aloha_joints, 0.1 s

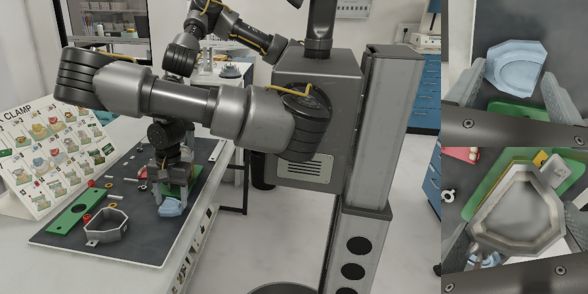R joints 118 -3 -116 107 -56 20 54, 435 1 938, 0 0 -100, -56 -83 0, 103. L joints 105 18 -116 130 -64 -2 111, 389 146 860, 0 0 -100, 100 6 0, 65. Torso joints 679. Base. Camera 46 827 1386, 26 -87 -43, -96 -28 0
[1.836, 0.322, -2.031, 2.262, -1.123, -0.033, 1.932, 0.59, 2.066, -0.052, -2.018, 1.873, -0.981, 0.341, 0.935, 0.94, 0.679, 0.000, 0.000, 0.000]

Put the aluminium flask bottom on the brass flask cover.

[1.836, 0.322, -2.032, 2.262, -1.123, -0.033, 1.931, 0.23, 2.065, -0.052, -2.019, 1.872, -0.981, 0.341, 0.934, 1.00, 0.679, 0.000, 0.000, 0.000]
